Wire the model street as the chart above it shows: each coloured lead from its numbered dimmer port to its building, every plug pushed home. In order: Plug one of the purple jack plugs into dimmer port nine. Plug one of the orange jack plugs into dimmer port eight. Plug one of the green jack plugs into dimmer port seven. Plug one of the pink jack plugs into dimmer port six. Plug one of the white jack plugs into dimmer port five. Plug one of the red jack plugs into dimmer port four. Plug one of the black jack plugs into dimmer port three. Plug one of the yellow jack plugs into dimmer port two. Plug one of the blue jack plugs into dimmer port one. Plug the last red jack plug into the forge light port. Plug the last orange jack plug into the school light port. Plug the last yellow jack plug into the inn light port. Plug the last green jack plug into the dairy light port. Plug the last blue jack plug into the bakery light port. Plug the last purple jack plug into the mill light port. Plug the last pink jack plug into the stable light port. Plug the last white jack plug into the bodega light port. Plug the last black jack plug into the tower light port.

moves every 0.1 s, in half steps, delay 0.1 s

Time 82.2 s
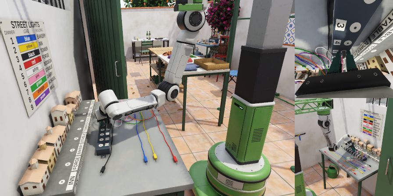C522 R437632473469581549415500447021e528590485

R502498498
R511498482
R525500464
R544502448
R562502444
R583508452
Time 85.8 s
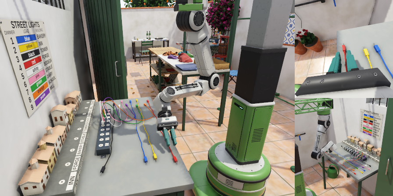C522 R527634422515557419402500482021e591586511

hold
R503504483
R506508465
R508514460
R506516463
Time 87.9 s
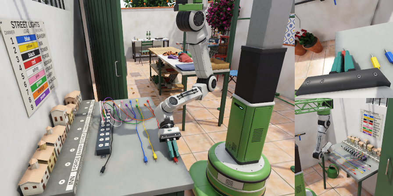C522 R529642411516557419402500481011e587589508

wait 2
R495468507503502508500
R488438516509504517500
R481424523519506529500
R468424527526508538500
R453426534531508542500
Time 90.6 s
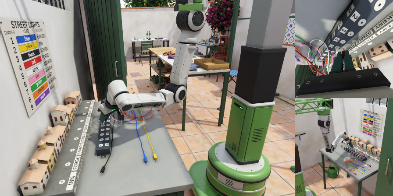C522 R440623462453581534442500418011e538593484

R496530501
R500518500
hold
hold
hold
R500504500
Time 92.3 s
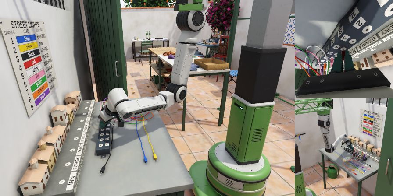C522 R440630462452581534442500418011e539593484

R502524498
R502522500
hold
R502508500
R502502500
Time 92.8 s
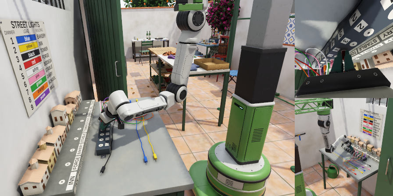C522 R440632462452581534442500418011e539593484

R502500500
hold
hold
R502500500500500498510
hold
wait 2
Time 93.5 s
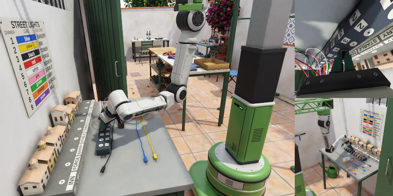C522 R440632462452581533442500418014e539593484

hold
hold
R503482495
R513450490
R521422482494502501500
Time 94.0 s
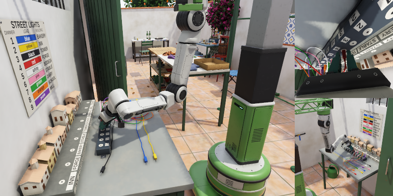C522 R440630462453582533442500418021e539593484

R527406477486508504500
R531406467475512510500
R533418452461518512500
R533442440451520512500
R531468430447518511500
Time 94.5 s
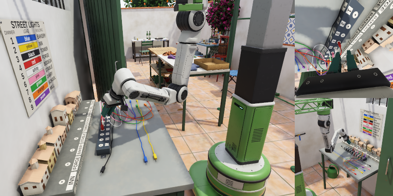C522 R449606451449584516434473430021e541593484

R529490427446516507500
R525504427445514501500
R519514432445512497500
R516522439446512492500
R513528443447512488500
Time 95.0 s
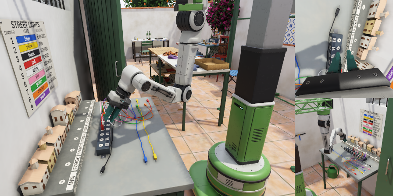C522 R455607432449584481426446460021e547594486

R510532450447510484500
R507534454448510482500
R506536461450510478500
R503538465451512473500
R499538470453512471500
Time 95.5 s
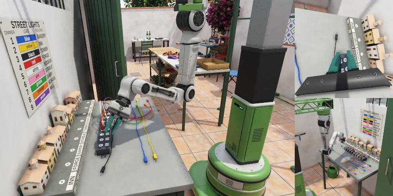C522 R457616421459577451415448491021e551595489

R500538472456512467500
R498536478458514464500
R497536480460516464500
R495540481463518461500
R495544479470516464500
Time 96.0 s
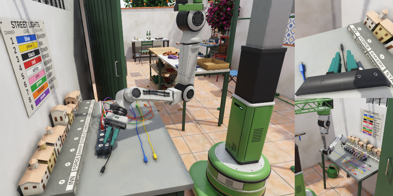C522 R457627413474562426403484521021e550595490

R495546479477512473500
R495538485487508484500
hold
hold
hold
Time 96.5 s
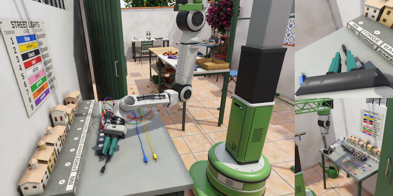C522 R456634410477557421404500528021e547595489

R495504483500502500500
R488508465500506500500
R487514459500506500500
R488516465500506500500
R492520473
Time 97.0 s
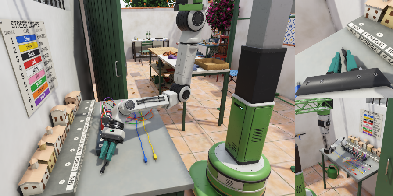C522 R453637402474557422405500531021e544594487

R493520479500504502500
R497520484
R500516490
R499510496
hold
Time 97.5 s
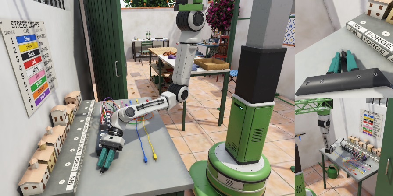C522 R453642399473557423406500533021e542594485

hold
hold
R500498500500500500479
hold
hold
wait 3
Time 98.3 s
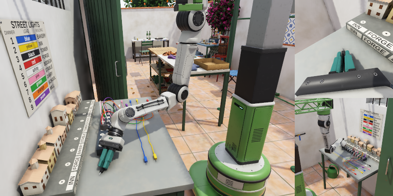C522 R452642399473557423406500533011e542594485

hold
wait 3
R491468508507498507500
R480438513517494516500
R477426518528490526500
R477428518535486531500
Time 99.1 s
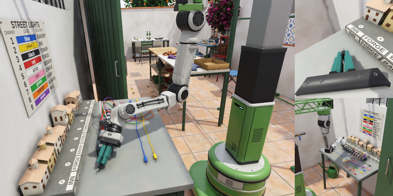C522 R450635400471560426405492531011e542594485

R477428522542488532500
R476430526546490531500
R475432532549492527500
R472436541552494522500
R474444551553496518500
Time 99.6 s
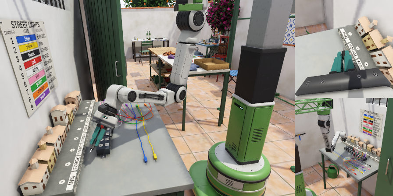C522 R443615408458576451411456509011e535592481

R476454563555496513500
R481466572558496507500
R486476577557496503500
R493486580556496497500
R497494582558496493500
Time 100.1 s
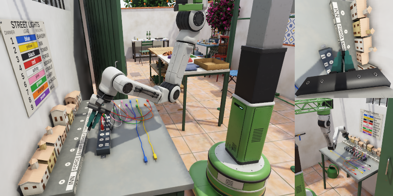C522 R438605426452587491415451481011e527589476

R500506577557494489500
R503518572556492485500
R508534565553490479500
R509546553551488478500
R508556539543488479500
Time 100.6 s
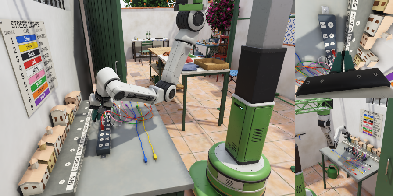C522 R439609445462587533413479455011e522586475

R510560527535490480500
R509558517522494486500
R507550507
R505540503
R504530501
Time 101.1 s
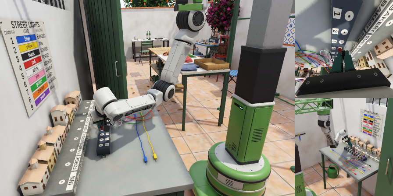C522 R440623450470581549415500448011e521586474

R502518502
hold
hold
hold
R500502500
R500504498
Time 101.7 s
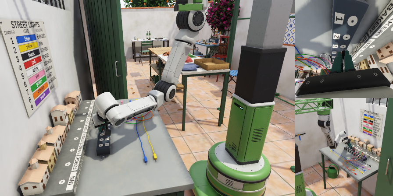C522 R441627451470582549415500448011e523587475

R500508498
R500508500
R502508500
R502508500
R500508500
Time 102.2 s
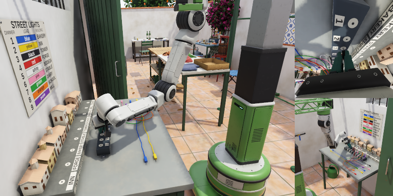C522 R441629450470581549415500448011e523587475

hold
hold
R500512500
R500520500
R500522500
R502524500
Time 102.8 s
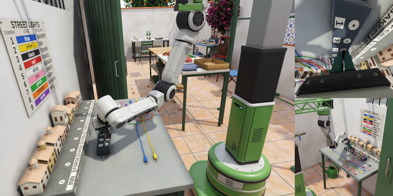C522 R441631450469581550415500448011e523587475

R502522500498498498500
R502514500
R500508500
R500500502
hold
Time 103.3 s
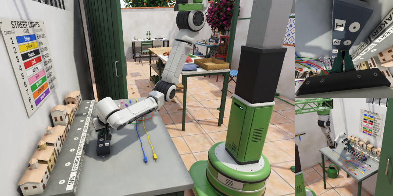C522 R441632450469581550415500448011e523587475

hold
hold
R500500500500500500510
hold
hold
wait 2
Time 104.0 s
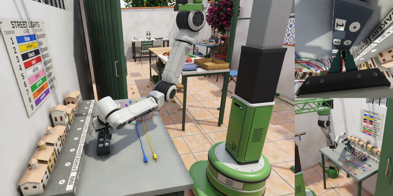C522 R441632450469581549415500447021e523587475

hold
R503482495
R510452486
R517424479494502503500
R523410476483502507500
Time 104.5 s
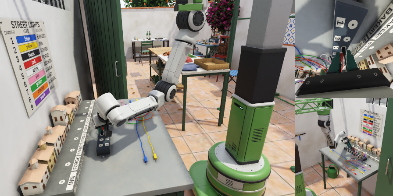C522 R443623448469582548415498448021e523587474

R535412476471502511500
R547424476458504513500
R564444480449502512500
R578462481447500509500
R591480483446498503500
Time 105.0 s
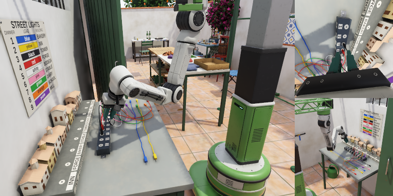C522 R457605442460591514416470455021e537592480

R595494487445494497500
R597506488446492490500
R595514487447492484500
R589524486450492480500e602498542
R585532484451492475500
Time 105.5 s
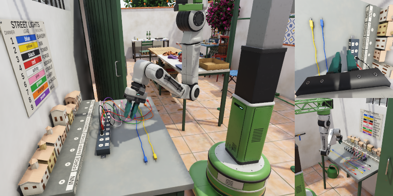C522 R482607438470590467414460468021e564595494

R578538483454494469500
R570544483456494465500
R558550481457496462500
R549556478461498460500
R539558478465500459500
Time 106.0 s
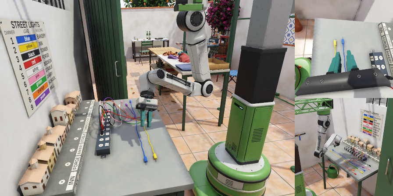C522 R499618434496576435406476477021e579592498

R529560477467502461500
R521560478474504466500
R513556480484504476500
R508540485492502489500
R503518491497500496500
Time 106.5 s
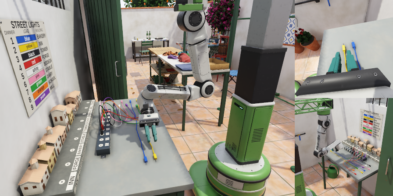C522 R505633428514558420402499483021e580592496

hold
hold
hold
R503504483
R506508465
R508512460
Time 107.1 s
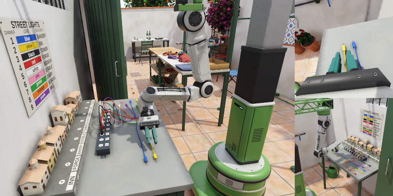C522 R505635426515557419402500482021e579592496

R506516465
R505520471
R504522477
R502520486
R502516489
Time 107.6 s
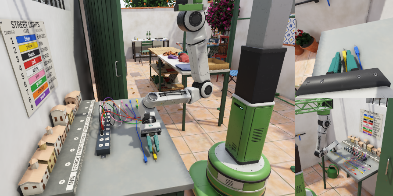C522 R507640417515557419402500482021e577593495

R501510496
hold
hold
hold
R500498500500498500479
hold
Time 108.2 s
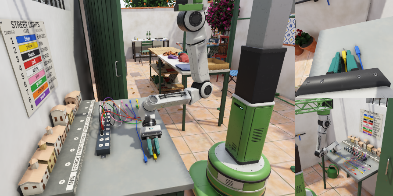C522 R507642416515557419402500482021e577593495

R500500500500500500500
hold
hold
hold
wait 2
R497468507503498506500
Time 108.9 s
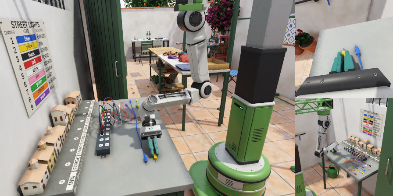C522 R507642416515557419402500482011e576593495

R490434514508496513500
R479412520514494526500
R467408521522492539500
R453412524527490544500
R443422525530490546500
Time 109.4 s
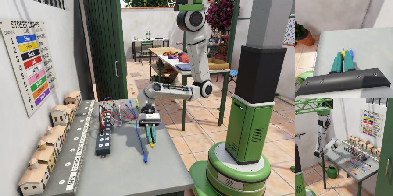C522 R502623421504570428405481476011e576593496

R437436526533492543500
R431446527535494543500
R427458526539496540500
R425466526541496538500
R421476527544498535500
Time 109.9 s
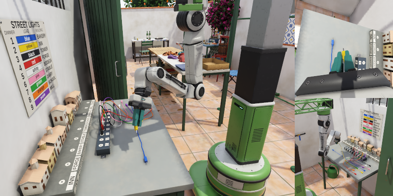C522 R486609427480584450418458461011e564595494

R421484527546498533500
R419494525547498529500
R421502523550498524500
R423512523553496518500
R427522522555494512500
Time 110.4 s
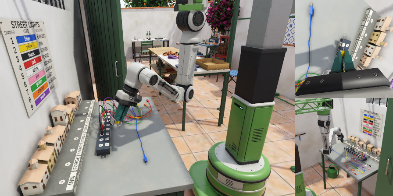C522 R462606434455589491433460438011e544594484

R434532519554492506500
R442540517553490502500
R454548514548488496500
R463552510541488493500
R475552506523492494500
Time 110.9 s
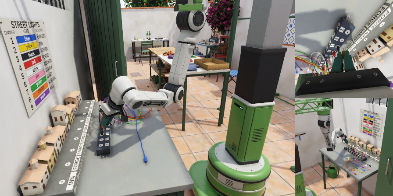C522 R448615439452584526439490421011e533591479

R485548505508496497500
R492540503
R498532502
R500518500
hold
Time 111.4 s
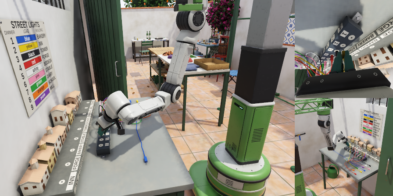C522 R444627440453582533442500418011e531590478

hold
hold
R500502500
R500506502
R500508502
R500508500
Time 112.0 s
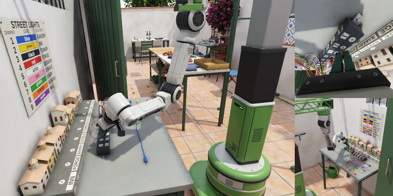C522 R444629440453582533442500418011e531590478

R500508500
R502508500
hold
R500504500500500500500
hold
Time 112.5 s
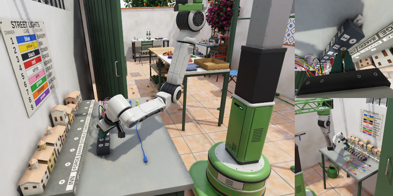C522 R444630440453582533442500418011e531590478

hold
R502512500
R502520500
R502524500
R502522500
R502522500
